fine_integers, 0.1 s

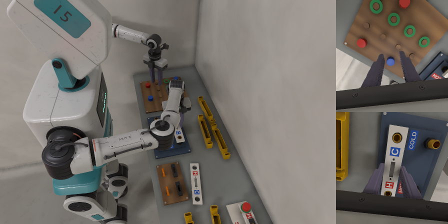R 433 136 55, 0 0 -100, -99 -12 0, 39. L 355 429 108, 0 0 -100, 75 -66 0, 39. Base. Camera 325 -643 991, 6 68 -73, 99 -10 -2
43250,13553,5479,-23455,20874,-8,3910,35545,42876,10777,-28604,-12958,1,3928,0,0,0

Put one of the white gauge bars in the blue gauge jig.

43249,13552,4984,-23450,20875,-1,2912,35543,42871,10780,-28613,-12962,-22,3928,2,0,0
